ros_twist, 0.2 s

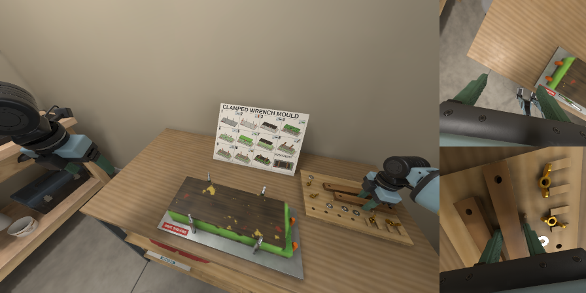R 463 -579 30, 0 -1 -100, -96 30 0, 39. L 426 359 269, 21 1 -98, 1 -100 -1, 90. Base. Head 0 40. Camera 154 0 581, 77 0 -64, 0 -100 0

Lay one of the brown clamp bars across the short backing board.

right_twist: {linear: {x: 0.000, y: 0.000, z: 0.000}, angular: {x: 0.00, y: 0.00, z: 0.00}}
right_gripper: {position: 0.000}
left_twist: {linear: {x: 0.000, y: 0.000, z: 0.000}, angular: {x: 0.00, y: 0.00, z: 0.00}}
left_gripper: {position: 0.090}
cmd_vel: {linear: {x: 0.000, y: 0.000}, angular: {z: 0.00}}
head: {pan: 0.00, tilt: 0.00}
